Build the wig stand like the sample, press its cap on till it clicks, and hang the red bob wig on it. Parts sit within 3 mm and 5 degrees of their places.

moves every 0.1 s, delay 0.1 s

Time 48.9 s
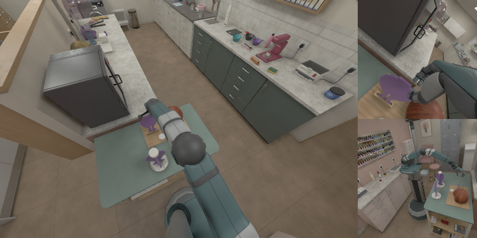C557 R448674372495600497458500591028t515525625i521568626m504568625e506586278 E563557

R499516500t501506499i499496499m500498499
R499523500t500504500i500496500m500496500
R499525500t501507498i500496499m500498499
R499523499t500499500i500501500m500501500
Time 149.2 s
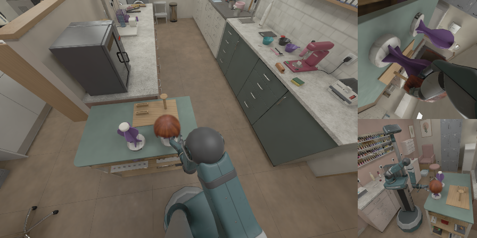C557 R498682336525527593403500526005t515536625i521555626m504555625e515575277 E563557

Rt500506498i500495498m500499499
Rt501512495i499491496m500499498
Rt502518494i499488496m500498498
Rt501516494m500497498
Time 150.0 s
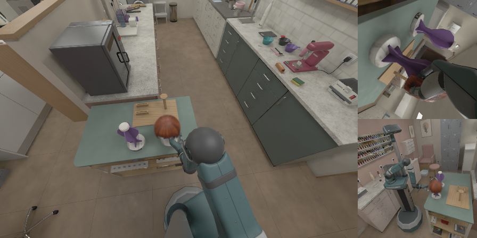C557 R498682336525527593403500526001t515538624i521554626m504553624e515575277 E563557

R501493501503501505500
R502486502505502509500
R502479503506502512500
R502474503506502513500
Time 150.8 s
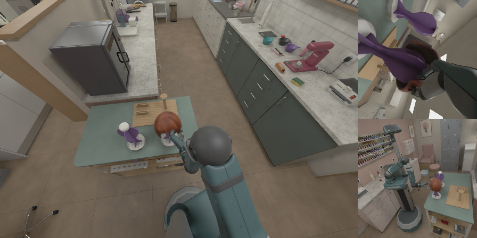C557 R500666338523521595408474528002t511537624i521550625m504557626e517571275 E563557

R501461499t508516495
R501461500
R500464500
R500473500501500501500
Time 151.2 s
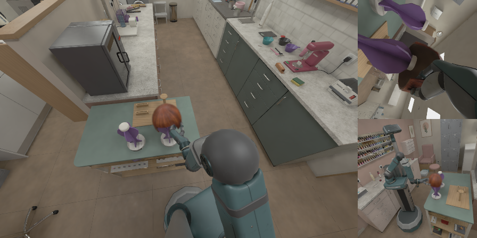C557 R500649338523521595408473528002t512537624i521551625m504556626e521557266 E563557

R500483500t508516494i499494497
R500492500
hold
hold
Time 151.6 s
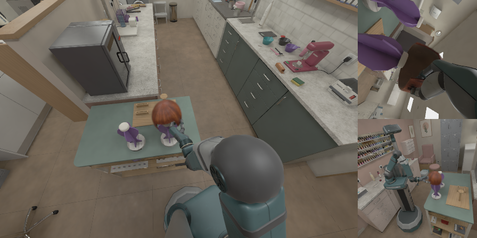C557 R500643338523521595408472528001t513538624i521551625m504556626e524551260 E563557

hold
R500495500t509515495
R500489500
R500487499
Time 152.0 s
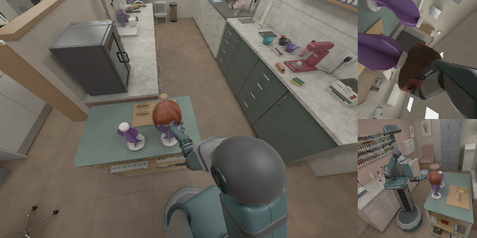C557 R500642338523521595408473528001t513538624i521551625m504556626e524550259 E563557

R500489499
R500494500
hold
hold
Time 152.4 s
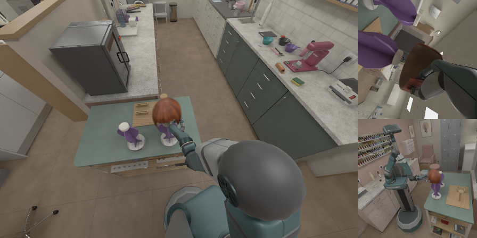C557 R500638338523520595408472528001t514537624i521551625m504555625e525547256 E563557

B504500500
B515500500
B525500500
B527500500
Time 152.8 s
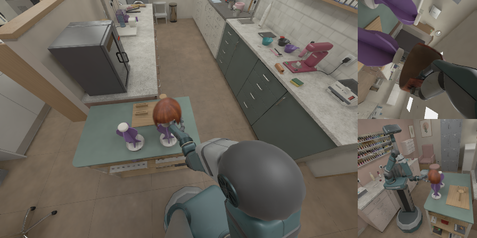C557 R500638338523520595408473528001t514537624i521551625m504555625e525547256 E563557

B517500500
hold
hold
hold
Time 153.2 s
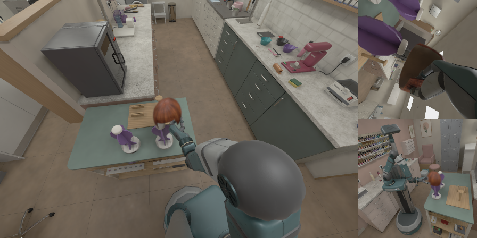C557 R500638338523520595408472528001t514537624i521551625m504555625e526547256 E563557

hold
hold
Rt509516495m501491496
hold
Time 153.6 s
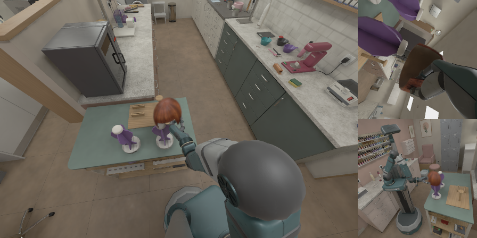C557 R500638338523520595408472528001t514537624i521551625m504555625e525547256 E563557

hold
R501499500
hold
R497501498501499501500
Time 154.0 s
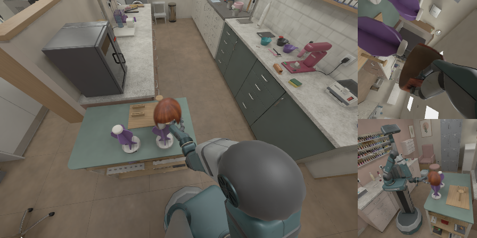C557 R500638338523520595408472528001t515538624i521551625m504555626e525547256 E563557

R490504496502498501500
R484510495503497502500
R482520494503496502500
R485529495502497502500
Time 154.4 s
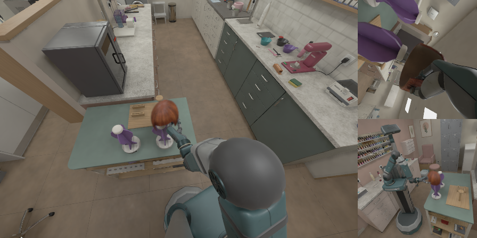C557 R495641337519518596408470524000t515538624i521551625m504555625e523550258 E563557

R491533497502498502500
R495535498t509516494i499494498m500490495
R498536498
R499536499
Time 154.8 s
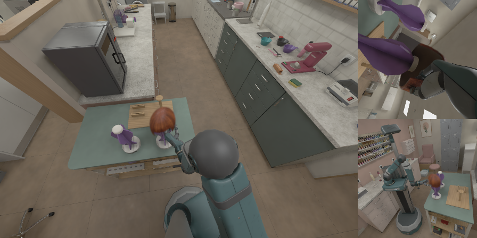C557 R492656336516516597408468521000t515538624i521551625m504555625e516562269 E563557

R500536500500500500500
R500535500m501493496
R500531499
R500526499
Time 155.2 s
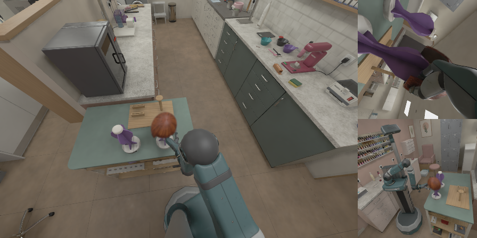C557 R491671336516516597407468521000t517538624i521553626m504552624e512577277 E563557

R500520499t505516494i499491496m501495497
R500515500
R500510500
R500507499
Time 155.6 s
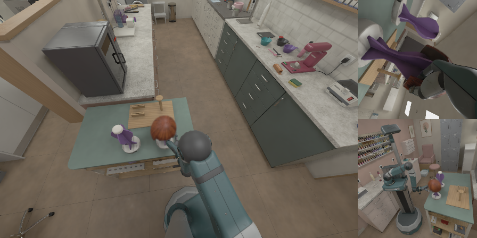C557 R491679336516516597407468521000t517538624i520553625m505553624e510586280 E563557

Rt504515494i500492497
R500500500
hold
hold
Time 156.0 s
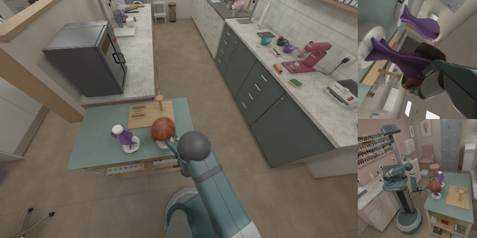C557 R491680336516516597407468521001t516537624i521552625m505554625e510588281 E563557

R501500501500500499500
R501501503500500498500
R500503504498500496500
R500504503496500494500
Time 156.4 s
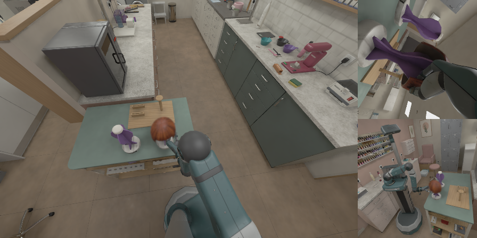C557 R491681336517516597407471521001t516537624i521552625m505554625e510588281 E563557

R500502501494500491500
R501500500493499488500
R501499499492499487500
R500499499493499488500
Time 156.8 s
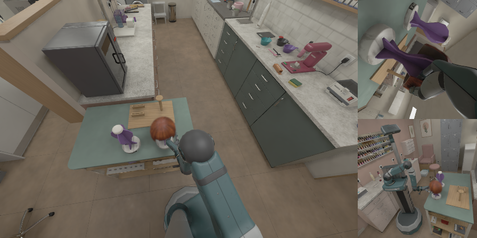C557 R492682337520522596404487523000t517538624i521553625m505553624e511583279 E563557

R500499500495499492500
R500499500496499495500
Rt502515495
hold
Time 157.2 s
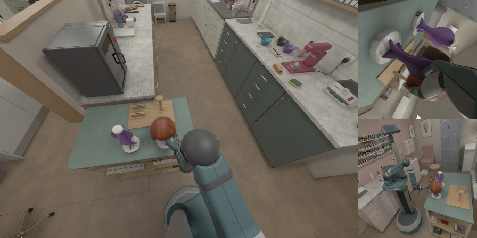C557 R492682337521527594402499522000t518538624i521553626m505552624e512576276 E563557

R501500500500500500500
hold
Rt501512496i500493497m500497498
R500500500t500504499i500498499m500499500
Rt500499500i500501500m500501500
Rt500497500i499503500m500503500
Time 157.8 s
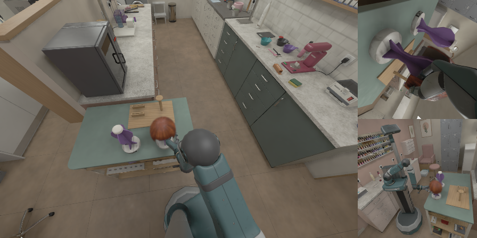C557 R492682337521527594402500522002t518537624i521554626m505553624e512575276 E563557

Rt500495500i500505500m500505500
Rt499494500i500509500m500508501
Rt498496500i500506500
Rt498499500i500503500m499505501
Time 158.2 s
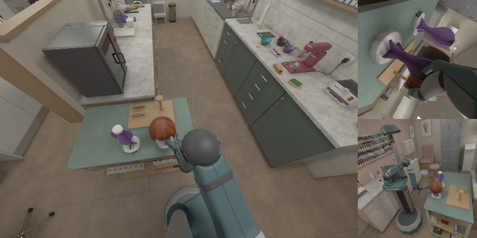C557 R492682337521527594402500522014t517532625i521561626m505559625e512576276 E563557

hold
hold
R500499497t500494500i500506500m500506500
R500499495m500506500
R499498491500499500500t500495500
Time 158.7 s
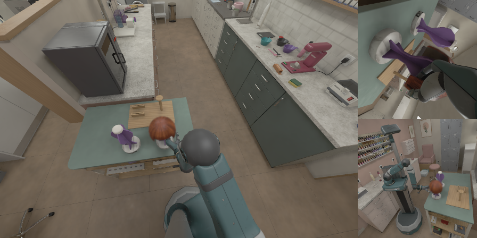C557 R492682336521527594402500522018t515530625i521563626m504563625e512575276 E563557

R498496488
R498495484500498500500
R496495481500497500500
R495494476500496500500
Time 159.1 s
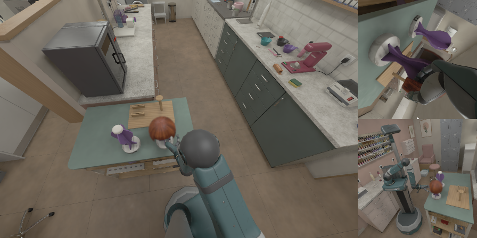C557 R491680332519527594402499520028t515526625i521568626m504568625e511574275 E563557

R495493475500496500500
R499495477
R506498482
R513499491501501500500
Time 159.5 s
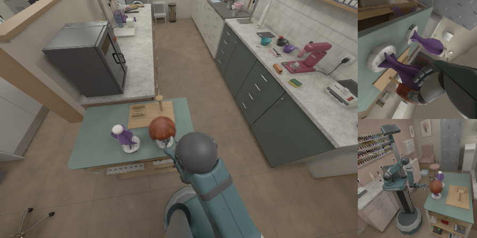C557 R489678322515527595401500515028t515526625i521568626m504568625e509571272 E563557

R518498499501504500500
R523496504500505500500
R528495507500507500500
R534494510500508500500
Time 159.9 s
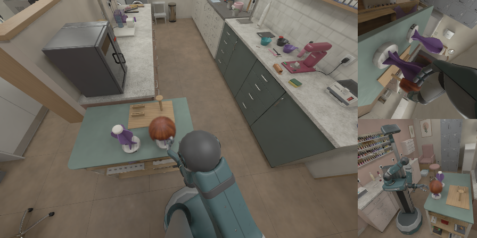C557 R496677320519527595402500519028t515526625i521568626m504568625e512571273 E563557

R538492513500510500500t500495500i500505500m500505500
R543490514500511500500t500483500i500517500m500517500
R546488513500512500500t500471500i500528500m500526501
R545487513500511500500t500468499i500532499m500532500
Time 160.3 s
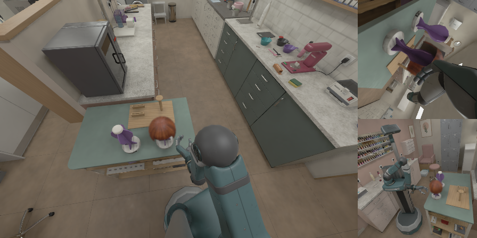C557 R512674325531527591405499532039t515521625i521574626m504574625e521567275 E563557

R541488511500510500500t500477498m500523499
R531491508500508500500t500488498
R521493505500505500500
R511497502
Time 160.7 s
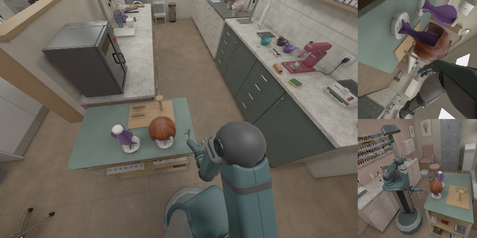C557 R528669329544527586411499545096t515489623i521605624m504605625e531562274 E563557

hold
hold
hold
hold
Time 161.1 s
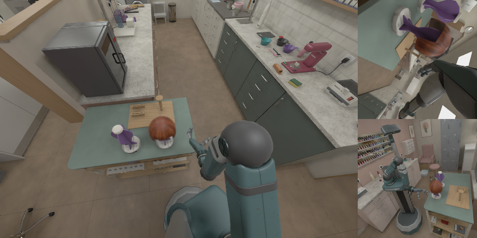C557 R531668329546527585412500547096t515488623i521605624m504606625e533562273 E563557

hold
hold
R500500500500500500500
hold
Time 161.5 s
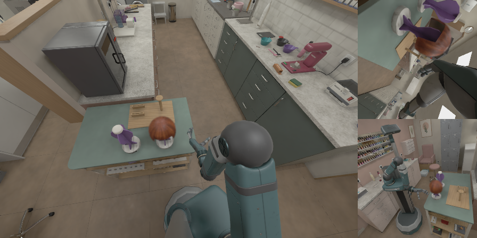C557 R531668329546527585412500548096t515488623i521605624m504606625e533562274 E563557

hold
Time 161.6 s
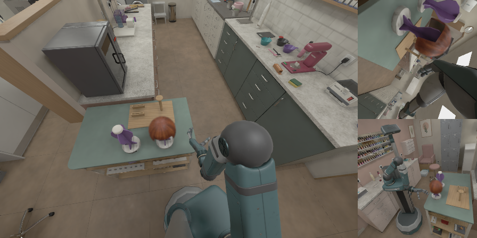C557 R531668329546527585412500548096t515488623i521605624m504606625e533562274 E563557

hold
hold
hold
hold
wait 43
done
